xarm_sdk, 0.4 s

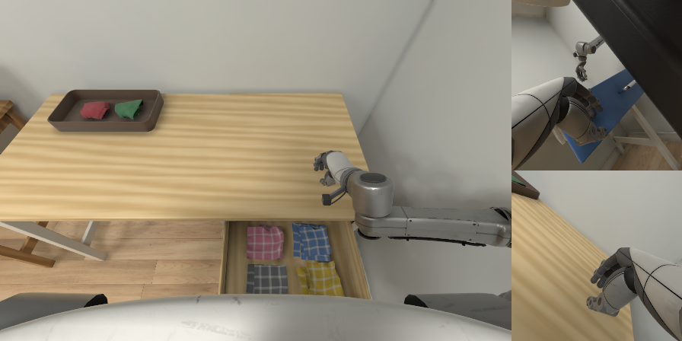R 499 -209 943, 28 5 -96, 95 15 28, 27, tips 15 29 134, 25 72 135, 6 72 135, -11 72 132. L 80 75 720, 52 -52 -67, -47 48 -74, 28, tips 15 -28 134, 25 -73 135, 6 -73 135, -11 -73 131. Base. Head 0 56. Camera 121 -1 1522, 56 0 -83, 0 -100 0
right.set_servo_cartesian([499.2, -208.6, 943.4, 163.7, -0.1, 99.1])
right.set_gripper_position(218)
right.move_thumb(15.1, 29.3, 133.9)
right.move_index(24.8, 72.0, 135.1)
right.move_middle(6.5, 72.1, 135.4)
right.move_ring(-11.3, 72.4, 131.6)
left.set_servo_cartesian([79.5, 74.9, 719.8, -132.3, 0.2, -135.0])
left.set_gripper_position(233)
left.move_thumb(14.9, -28.3, 134.4)
left.move_index(25.2, -73.0, 134.9)
left.move_middle(6.4, -72.8, 135.2)
left.move_ring(-11.4, -73.1, 131.1)
base.move(0.0, 0.0, 0.0)
head.move(0.1, 55.9)

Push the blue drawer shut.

right.set_servo_cartesian([499.1, -208.5, 943.4, 163.8, -0.1, 99.1])
right.set_gripper_position(219)
right.move_thumb(15.0, 28.6, 133.8)
right.move_index(24.8, 72.1, 135.2)
right.move_middle(6.4, 72.2, 135.5)
right.move_ring(-11.3, 72.6, 131.7)
left.set_servo_cartesian([91.8, 74.9, 720.1, -132.4, -0.1, -134.9])
left.set_gripper_position(234)
left.move_thumb(14.8, -27.6, 133.8)
left.move_index(25.2, -73.3, 135.2)
left.move_ring(-12.4, -74.8, 131.4)
base.move(0.0, -0.1, 0.0)
